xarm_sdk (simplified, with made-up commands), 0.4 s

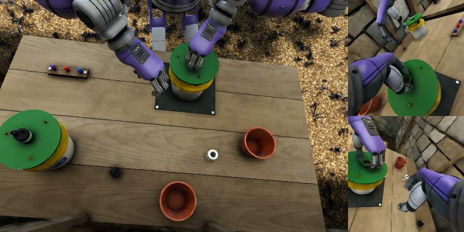R 477 -214 239, 0 0 -100, 66 75 0, 48, tips 15 15 124, 21 79 125, 4 78 125, -13 79 122. L 389 -54 187, 0 -1 -100, -70 72 0, 28, tips 15 -24 124, 21 -66 125, 4 -67 125, -12 -61 122. Base. Camera 781 -251 751, -34 15 -93, 19 98 9
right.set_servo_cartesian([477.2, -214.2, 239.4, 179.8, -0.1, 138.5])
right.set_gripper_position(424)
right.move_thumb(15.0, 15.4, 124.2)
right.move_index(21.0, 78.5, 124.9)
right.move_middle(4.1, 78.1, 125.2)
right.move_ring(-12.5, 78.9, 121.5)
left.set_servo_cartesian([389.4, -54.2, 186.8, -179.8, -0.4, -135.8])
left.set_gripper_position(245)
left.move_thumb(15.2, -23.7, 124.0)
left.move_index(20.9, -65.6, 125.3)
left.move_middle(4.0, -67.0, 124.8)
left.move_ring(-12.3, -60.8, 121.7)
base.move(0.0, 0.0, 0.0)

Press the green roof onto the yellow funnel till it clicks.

right.set_servo_cartesian([477.3, -214.0, 239.2, 179.8, -0.1, 138.5])
right.set_gripper_position(422)
right.move_index(21.0, 78.7, 125.1)
right.move_middle(3.8, 78.6, 125.2)
right.move_ring(-12.7, 78.8, 121.5)
left.set_servo_cartesian([389.7, -53.4, 168.2, -181.5, -0.4, -135.7])
left.set_gripper_position(116)
left.move_thumb(17.3, -47.1, 116.9)
left.move_index(20.4, -50.5, 120.4)
left.move_middle(4.5, -59.8, 122.6)
left.move_ring(-12.3, -61.3, 121.7)
base.move(-0.1, -0.1, 0.0)
